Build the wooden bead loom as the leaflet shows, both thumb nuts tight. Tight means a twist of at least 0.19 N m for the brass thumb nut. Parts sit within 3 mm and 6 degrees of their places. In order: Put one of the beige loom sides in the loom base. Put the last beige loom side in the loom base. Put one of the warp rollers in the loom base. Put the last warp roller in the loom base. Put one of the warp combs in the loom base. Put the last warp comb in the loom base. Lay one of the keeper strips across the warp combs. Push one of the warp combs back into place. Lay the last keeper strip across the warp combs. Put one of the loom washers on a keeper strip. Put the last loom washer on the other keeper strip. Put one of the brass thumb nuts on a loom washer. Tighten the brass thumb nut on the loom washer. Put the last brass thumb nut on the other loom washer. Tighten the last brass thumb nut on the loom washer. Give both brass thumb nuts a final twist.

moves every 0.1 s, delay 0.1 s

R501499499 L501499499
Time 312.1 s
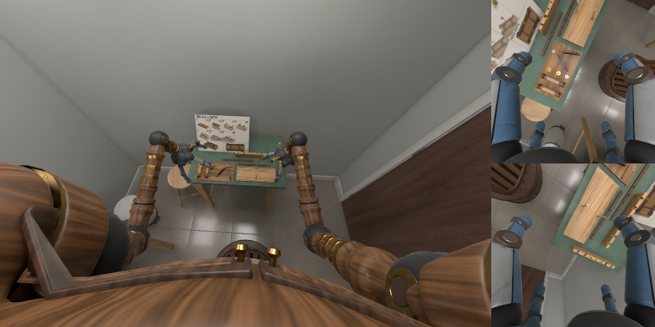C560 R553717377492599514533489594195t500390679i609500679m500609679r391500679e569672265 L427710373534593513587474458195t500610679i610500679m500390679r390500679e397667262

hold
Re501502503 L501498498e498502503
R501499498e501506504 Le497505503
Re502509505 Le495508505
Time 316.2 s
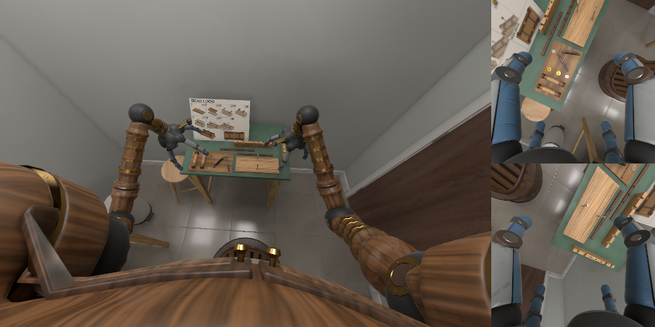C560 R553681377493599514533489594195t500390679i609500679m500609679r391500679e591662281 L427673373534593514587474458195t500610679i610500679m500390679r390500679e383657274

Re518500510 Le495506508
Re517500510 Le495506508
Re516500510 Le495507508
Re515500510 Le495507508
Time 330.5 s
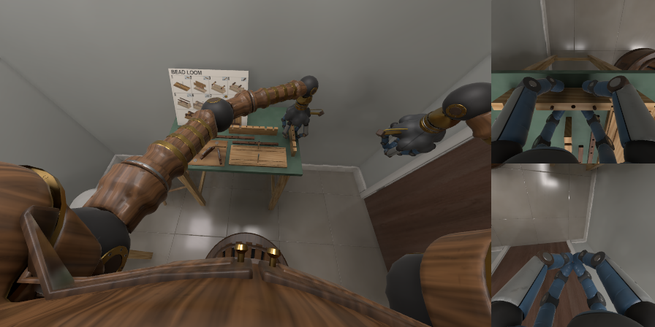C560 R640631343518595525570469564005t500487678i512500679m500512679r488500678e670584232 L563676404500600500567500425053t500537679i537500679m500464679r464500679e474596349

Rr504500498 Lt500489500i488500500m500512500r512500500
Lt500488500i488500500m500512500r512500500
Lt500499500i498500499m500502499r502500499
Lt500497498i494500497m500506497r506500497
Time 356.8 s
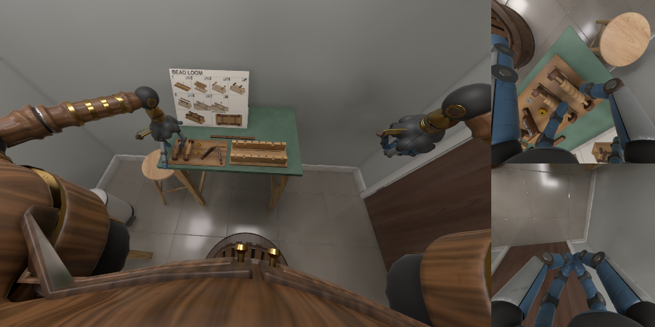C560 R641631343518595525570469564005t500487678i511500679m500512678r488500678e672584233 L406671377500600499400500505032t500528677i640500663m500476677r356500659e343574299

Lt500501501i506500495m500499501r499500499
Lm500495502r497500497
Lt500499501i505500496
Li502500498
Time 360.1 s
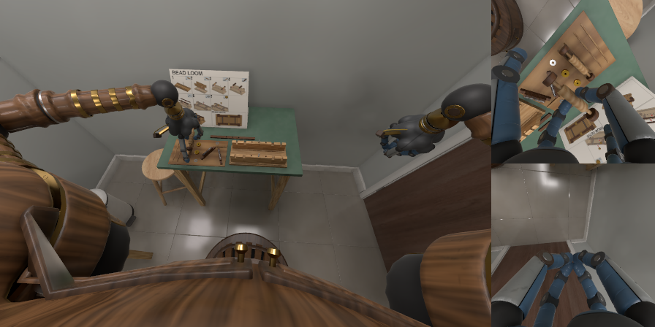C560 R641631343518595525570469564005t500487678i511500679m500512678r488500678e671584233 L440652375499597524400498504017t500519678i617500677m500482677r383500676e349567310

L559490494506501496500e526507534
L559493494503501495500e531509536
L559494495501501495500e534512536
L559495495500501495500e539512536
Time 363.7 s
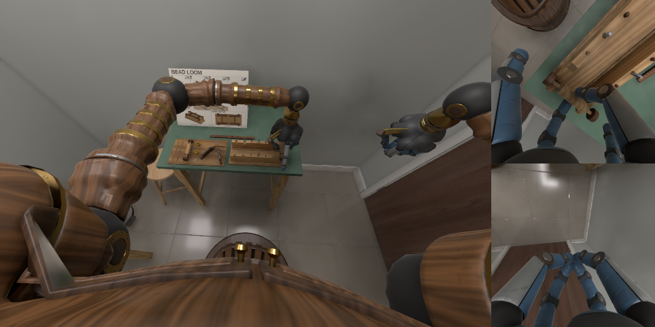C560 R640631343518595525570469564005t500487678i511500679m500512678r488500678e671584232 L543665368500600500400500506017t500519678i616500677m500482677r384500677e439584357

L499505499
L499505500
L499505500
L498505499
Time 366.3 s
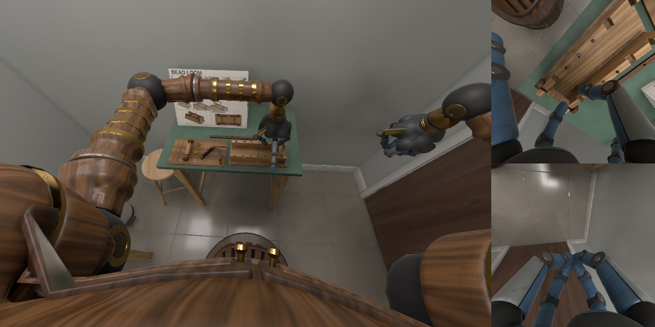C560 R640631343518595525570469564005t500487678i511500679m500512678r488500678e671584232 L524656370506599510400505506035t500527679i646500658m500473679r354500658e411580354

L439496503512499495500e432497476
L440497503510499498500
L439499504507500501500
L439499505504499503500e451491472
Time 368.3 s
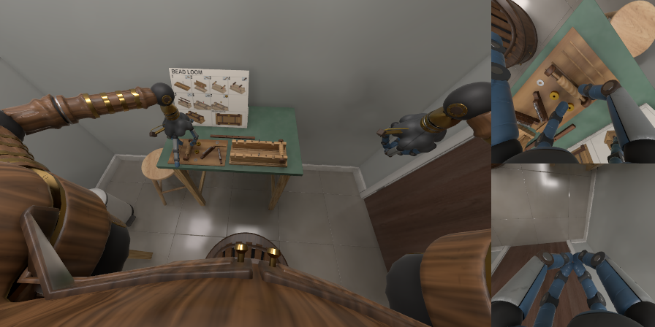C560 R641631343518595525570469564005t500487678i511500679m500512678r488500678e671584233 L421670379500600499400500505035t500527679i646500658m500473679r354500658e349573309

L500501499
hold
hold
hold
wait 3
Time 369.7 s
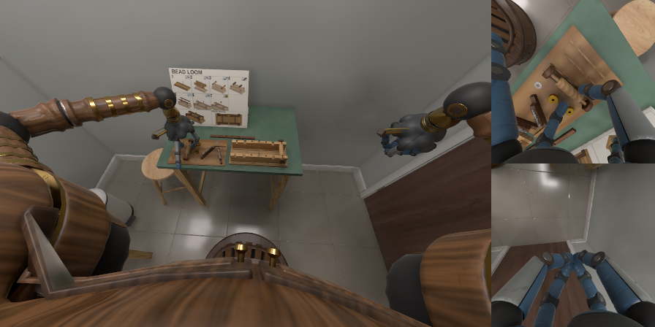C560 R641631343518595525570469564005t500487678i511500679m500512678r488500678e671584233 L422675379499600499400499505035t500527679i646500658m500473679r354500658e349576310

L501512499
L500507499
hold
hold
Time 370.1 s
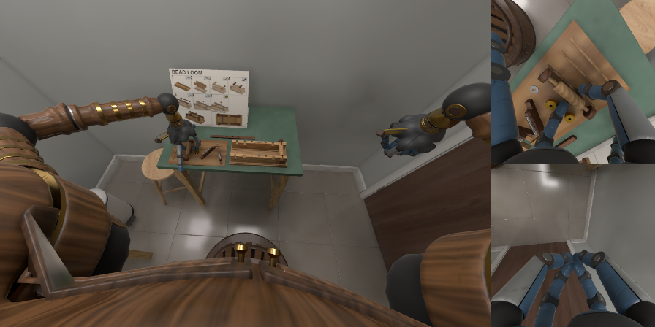C560 R641631343518595525570469564005t500487678i511500679m500512678r488500678e671584232 L422679379499600499400499505035t500527679i646500658m500473679r354500658e350578311

hold
Lt500494500m500506500
Lt500489500m500511500
Lt500497499i499500501m500504498
Lt500494497i496500504m500510495r503500502
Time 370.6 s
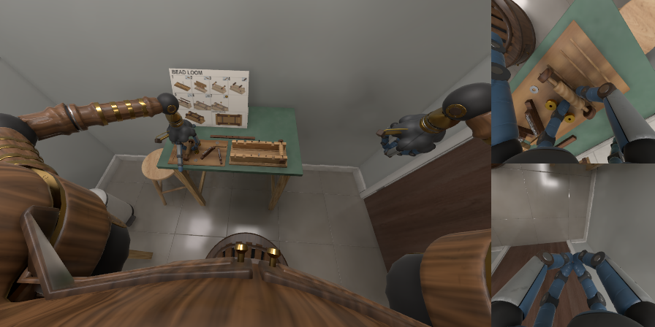C560 R641631343518595525570469564005t500487678i511500679m500512678r488500678e671584233 L422679379499600500400499505020t500520679i646500658m500480679r354500658e350578311

Lt500492496i493500506m500513494r507500506
Li491500507m500511496r508500506
L500494499i491500507r508500506
L500485499i494500504m500510495r508500506
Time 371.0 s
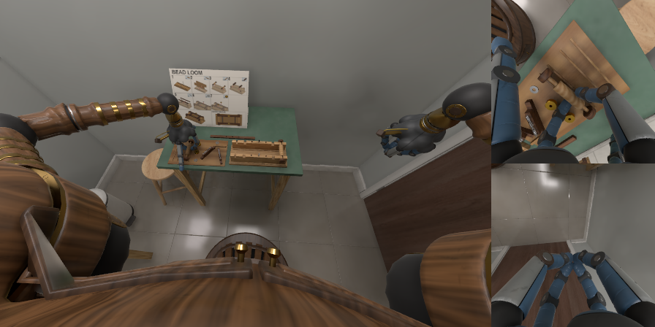C560 R641631343518595525570469564005t500487678i511500679m500512678r488500678e671584232 L422678379499600500400499505017t500519678i633500668m500482678r363500665e350578310

L504472498503500500500i497500502r508500505
L512459497509500500500r508500505
L527456495514500500500r508500505e497479498
L542462493517500500500r508500505e504484507
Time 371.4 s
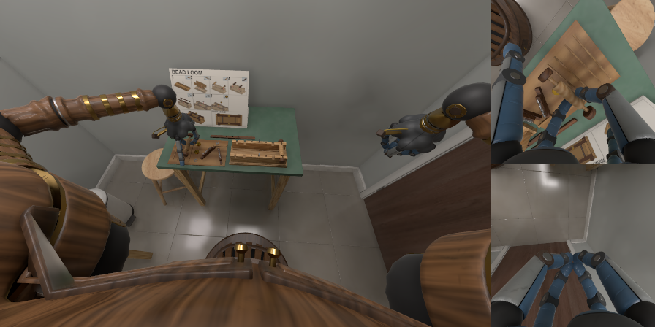C560 R641631343518595525570469564005t500487678i511500679m500512678r488500678e672584233 L428663379499599512400499504017t500519678i627500673m500482678r373500671e348570308

L554472492515501499500i502500498r509500505e514496519
L560482493509501497500e522504529
L562490494502501496500e532507538
L563495494496501497500r503500501e540506544
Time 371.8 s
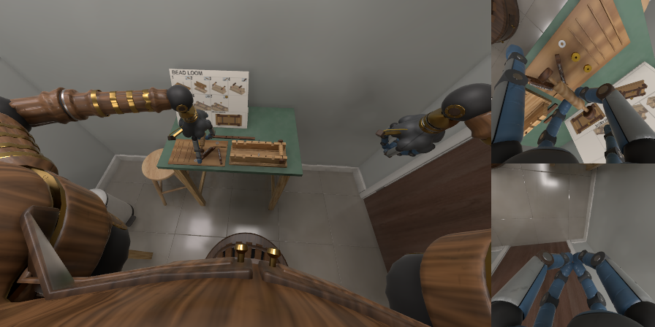C560 R641631343518595525570469564005t500487678i511500679m500512678r488500678e671584233 L454654377502596526400501505017t500519678i623500675m500482678r381500676e356570320

L562499494489501499500
L559504495483500501500
L551508496483500502500
L540513496488501502500e546511529
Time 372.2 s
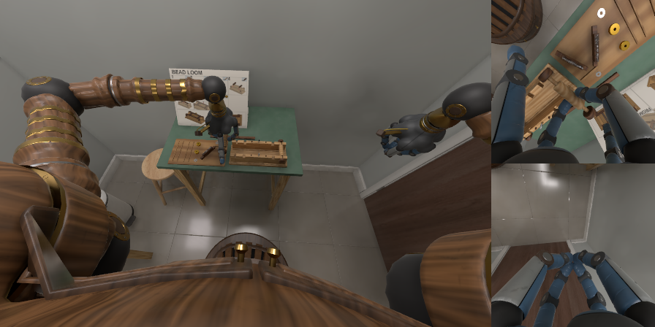C560 R641631343518595525570469564005t500487678i511500679m500512678r488500678e671584232 L479656374501600505400500505017t500519678i623500675m500482678r383500677e379573340

L525516496494501501500e530509517
L510516497498500500500
L500512499
L498507500
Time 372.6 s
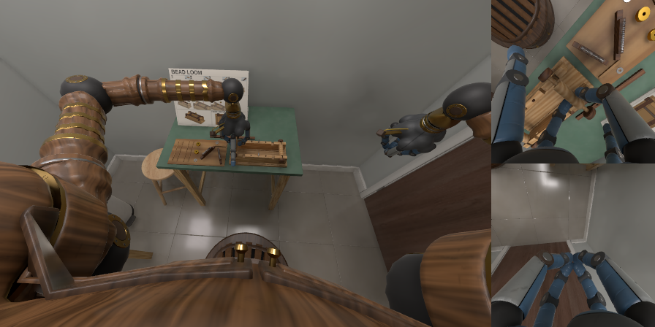C560 R641631343518595525570469564005t500487678i511500679m500512678r488500678e671584232 L486662373499600499400499505017t500519678i623500675m500482678r384500677e387577344

L499504499
L500502499
hold
hold
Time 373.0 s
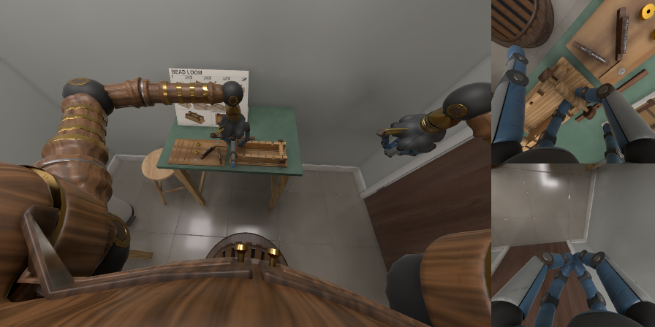C560 R641631343518595525570469564005t500487678i511500679m500512678r488500678e671584232 L487664373500600500400500505017t500519678i623500675m500482678r384500677e387578344

hold
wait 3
L498500499
hold
hold
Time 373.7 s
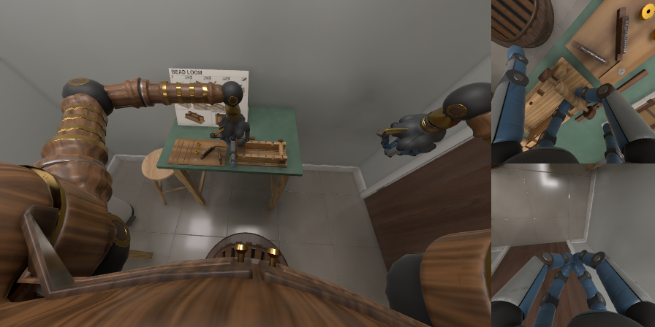C560 R641631343518595525570469564005t500487678i511500679m500512678r488500678e671584232 L486664373500600500400500505017t500519678i623500675m500482678r384500677e387578344

hold
L499500500
L498502500499499500500
L498503499498499500500
L499504499
L499505500
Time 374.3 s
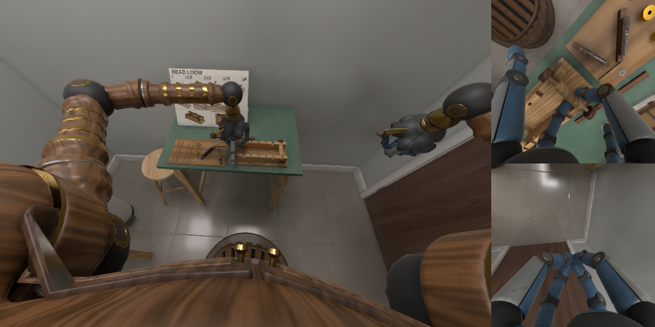C560 R641631343518595525570469564005t500487678i511500679m500512678r488500678e671584232 L486665373500600498400500504017t500519678i623500675m500482678r384500677e387579344

L499505500
L499505499
L498506499
L498506499
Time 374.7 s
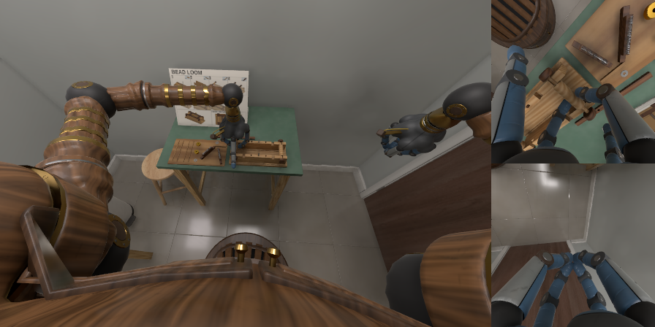C560 R641631343518595525570469564005t500487678i511500679m500512678r488500678e671584232 L486667373500600498400500505016t500518678i623500675m500482678r384500677e388581344

L498505499m499511494r501500500
L498504499
hold
L499499499
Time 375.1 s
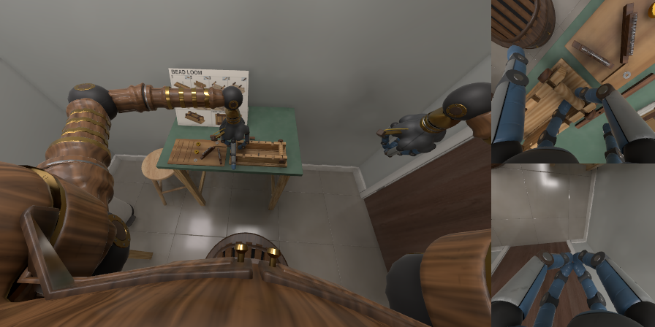C560 R641631343518595525570469564005t500487678i511500679m500512678r488500678e671584232 L486669373500600498400500505016t500518678i623500675m500482678r385500677e388582344

hold
hold
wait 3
L498500500t500495497i506500497m500511494
Lt500497499i503500498m500505498
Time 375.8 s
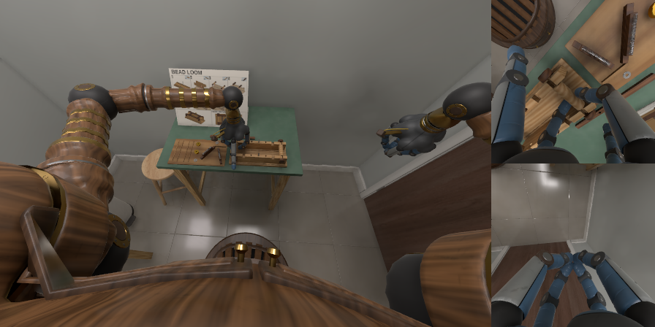C560 R641631343518595525570469564005t500487678i511500679m500512678r488500678e671584232 L486669373500600498400500505016t500518678i623500675m500482678r385500677e388582344

L498501499t500501500i499500501m499500500
Li496500503m500499500
Lt500502500i495500503m500499500
Lt500503500i499500501m500499499
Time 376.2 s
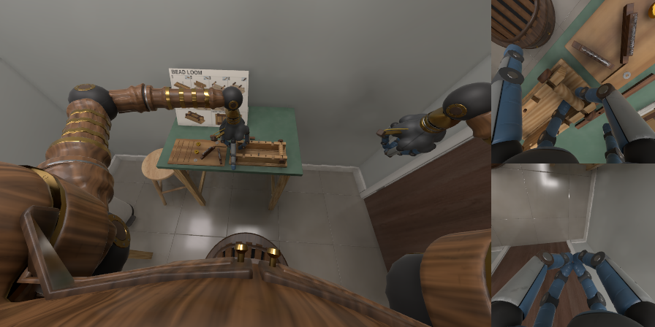C560 R641631343518595525570469564005t500487678i511500679m500512678r488500678e671584232 L486670373500600498400500505020t500519678i623500675m500479679r385500677e388582344

Lt500504500i504500498m500497499r496500498
Lt500506501i509500494m500494500r485500492
Li512500492r483500491
L499497499t500504501i518500487m500496501r480500487
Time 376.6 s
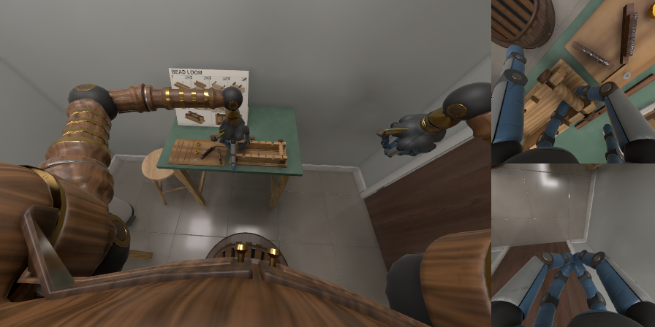C560 R641631343518595525570469564005t500487678i511500679m500512678r488500678e671584232 L486670373500600498400500504030t500525679i624500674m500475678r375500672e388582344

L499491499t500507500i516500489m500493500r484500489
L499484499i509500493
L499479500i506500495m500496500r494500495
L499477499i507500494
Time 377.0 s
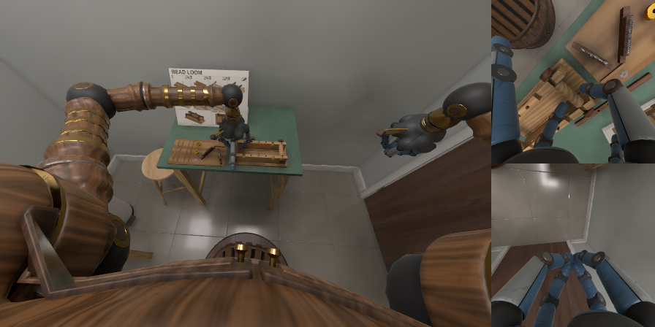C560 R641631343518595525570469564005t500487678i511500679m500512678r488500678e671584232 L486665373500600498400500505044t500532679i640500663m500469678r356500660e387579344

L499482499r498500498
L499490499
hold
L499498499
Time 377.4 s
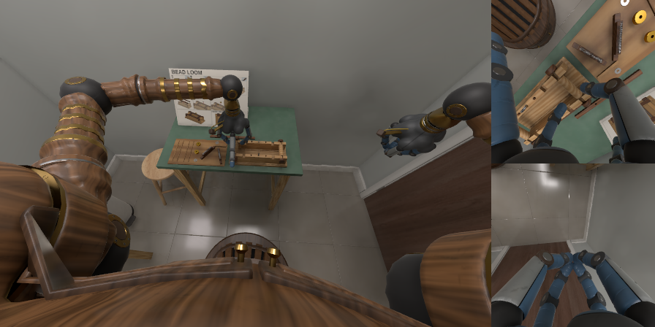C560 R641631343518595525570469564005t500487678i511500679m500512678r488500678e671584232 L486658373500600498400500505045t500532679i646500658m500468678r355500658e387577344

hold
hold
Lt500501500m500499501
Lt500513504i494500504m500487504r505500504
Lt500537507i483500512m500461507r517500512
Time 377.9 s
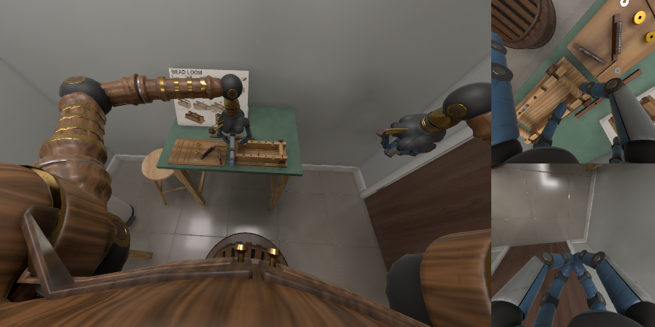C560 R641631343518595525570469564005t500487678i511500679m500512678r488500678e671584232 L486658373500600498400500505047t500534679i645500658m500467679r355500658e387576344

Lt500559504i472500517m500438503r528500518
Lt500553497i472500515m500439496r529500516
Lt500538493m500460493
hold
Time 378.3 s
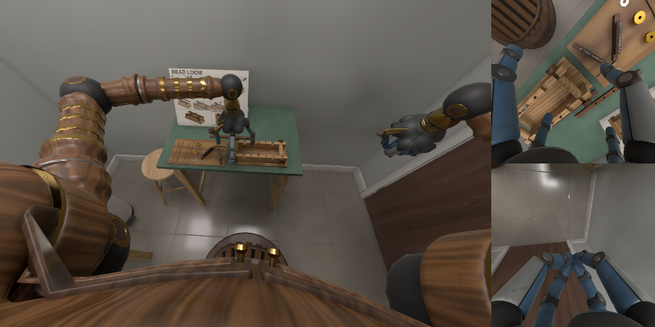C560 R641631343518595525570469564005t500487678i511500679m500512678r488500678e671584232 L486658373500600498400500505176t500597683i615500677m500401683r384500677e387576344

Lt500509497
Lm500498499
Lt500501499
L497499499t500489500i494500500m500505499r506500500
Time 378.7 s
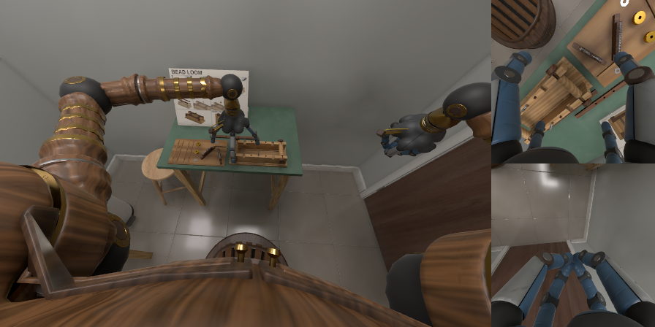C560 R641631343518595525570469564005t500487678i511500679m500512678r488500678e671584232 L486658373500600498400500505195t500610679i610500678m500391679r389500679e387576344

L494498499501500500500t500487500i488500500m500511499r512500500e495496498
L489497499502500499500t500489500i488500500m500511500r512500500e490495495
L484497499504499498500t500494500i488500500m500511500r511500500
L478497498506498497500t500495500i488500500m500512500r512500500
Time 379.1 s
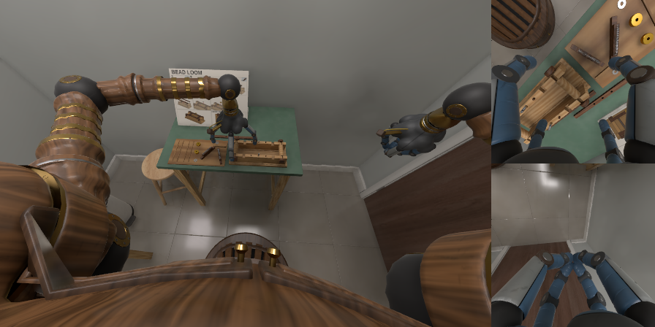C560 R641631343518595525570469564005t500487678i511500679m500512678r488500678e671584232 L483658373501600500400501504174t500596679i597500679m500402679r403500679e382575341

L473498499508497497500t500496500i488500500m500511500r512500500
L470499498508497497500t500494500i488500500m500512500r511500500
L467500498507496497500t500493500i488500500m500512500r512500500e469499475
L465501499505495498500t500492500i488500500m500512500r512500500
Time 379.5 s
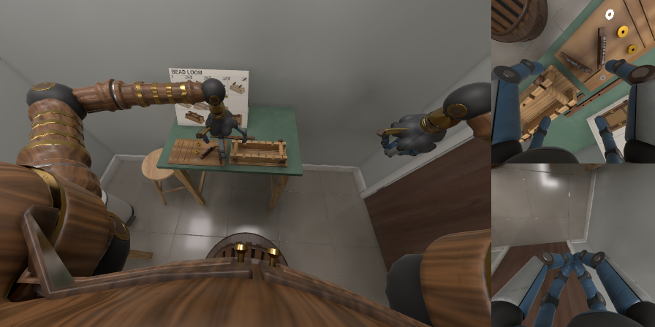C560 R641631343518595525570469564005t500487678i511500679m500512678r488500678e671584232 L471657373505599512400505500152t500589679i582500679m500417679r417500679e367575331

L465502499503496498500t500492500i488500500m500512500r512500500
L467504499501496498500t500491500i488500500m500512500r512500500
L469505500499496498500t500491500i488500500m500512500r512500500
L474507500498497497500t500490500i488500500m500512500r512500500
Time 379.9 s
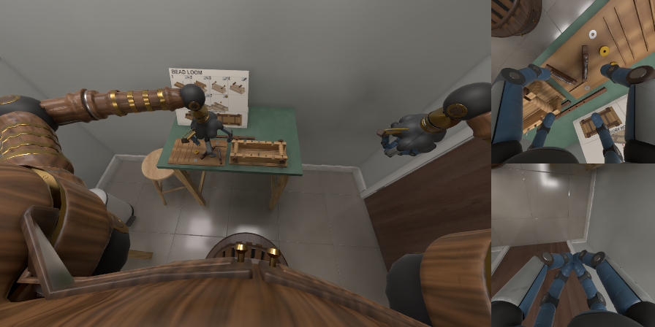C560 R641631343518595525570469564005t500487678i511500679m500512678r488500678e671584233 L457658373507599516401508494126t500578679i567500679m500432679r432500679e356577319

L479510499498498497500t500490500i488500500m500512500r512500500
L484511499499499498500t500489500i488500500m500512500r512500500e492506488
L490512499499499499500t500488500i488500500m500512500r512500500e495505493
L494511499500499499500t500488500i488500500m500512500r512500500e498506496
